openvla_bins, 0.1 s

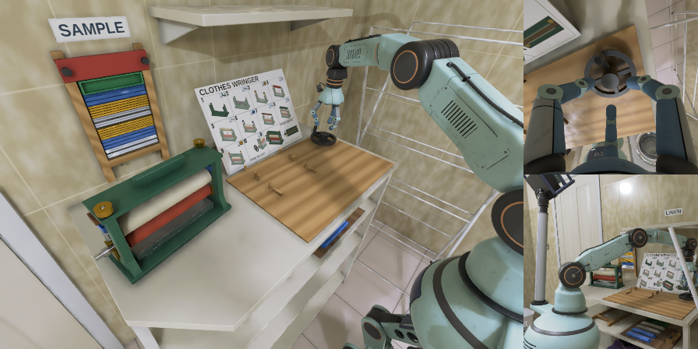R 263 -209 1006, -3 80 60, 99 11 -9, 52, tips 0 -34 146, 30 17 146, -29 18 146. Base. Camera 524, 3 -80 -60

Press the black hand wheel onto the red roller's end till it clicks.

127 134 132 128 128 128 94 128 128 128 128 128 128 128 128 128 128 128 128
